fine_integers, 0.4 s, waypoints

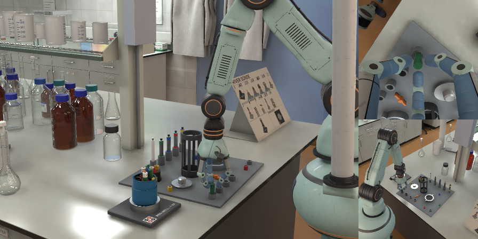R 332 123 863, -1 -1 -100, 98 21 -1, 23, tips 0 -20 147, 17 10 147, -17 10 147. Base. Camera -303 1311 1446, 52 -81 -27, -84 -54 1
33155,12323,86292,-19663,-24458,149,2338,0,-1968,14663,1710,984,14662,-1712,966,14664,0,0,0

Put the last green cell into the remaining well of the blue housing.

33137,12317,86095,-19668,-24464,128,1493,0,-1468,14663,1310,784,14662,-1312,766,14664,-6,-16,0
